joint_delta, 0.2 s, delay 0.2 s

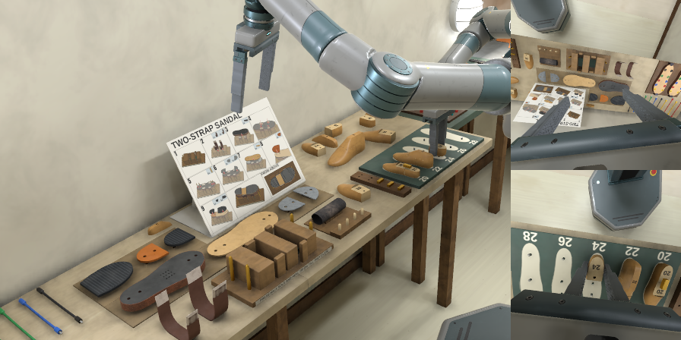R joints 64 63 -99 138 -122 78 -83, 361 -290 24, 0 0 -100, 30 95 0, 37. L joints 115 60 -84 82 -85 108 -157, 623 500 490, 20 0 -98, 0 100 0, 128. Torso joints 748. Base. Camera -21 1701 1001, 42 -78 -46, -89 -44 -8

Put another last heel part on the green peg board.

R488494496489487494503463
